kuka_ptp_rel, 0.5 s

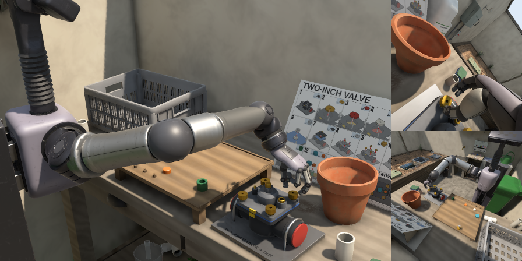R joints 133 58 40 88 75 81 -85, 533 -409 142, 0 0 -100, 33 -94 0, 31, tips 12 18 105, 20 62 105, 5 62 105, -8 34 55. Torso joints 773. Base. Camera -179 -1133 768, 47 78 -42, 85 -53 -4

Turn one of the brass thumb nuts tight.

PTP_REL {A1 -0.81, A2 0.00, A3 -0.27, A4 0.49, A5 -0.41, A6 -0.69, A7 1.06}
GRIP(25.4)
SET_thumb({thumb_x 1.1, thumb_y 5.8, thumb_z -1.0})
SET_index({index_x 0.0, index_y -0.9, index_z 0.0})
SET_middle({middle_x 0.2, middle_y -3.9, middle_z -1.0})
